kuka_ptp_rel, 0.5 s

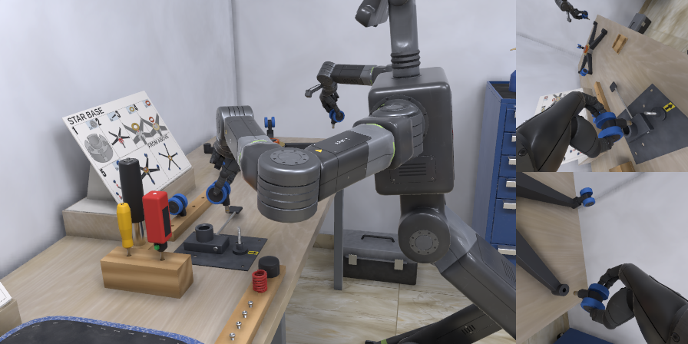R joints 95 91 -89 67 47 -72 28, 321 -822 157, -41 -29 -87, 59 -81 -1, 41, tips 16 19 124, 24 75 125, 7 75 125, -10 42 56, -22 41 51. L joints 90 66 -78 125 89 -53 -35, 445 169 184, 45 4 -89, -7 100 0, 41, tips 14 -18 124, 24 -74 125, 6 -74 126, -10 -43 56, -22 -41 51. Torso joints 224. Base. Camera 14 1203 591, 29 -90 -32, -95 -29 -4

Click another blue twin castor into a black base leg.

R: PTP_REL {A1 -4.11, A2 -1.15, A3 -2.50, A4 -2.49, A5 1.38, A6 4.96, A7 4.05}
R: GRIP(25.8)
L: GRIP(26.2)
